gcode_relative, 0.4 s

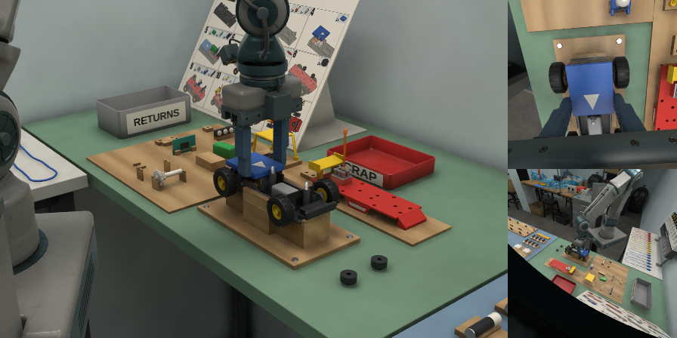R 188 -376 87, 0 1 -100, 53 -85 -1, 55. Base. Camera -752 -260 476, 92 -10 -39, -11 -99 -1

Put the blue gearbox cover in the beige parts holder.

G91 G1 X4.7 Y6.6 Z53.3 A0.0 B0.0 C0.0 S45.1
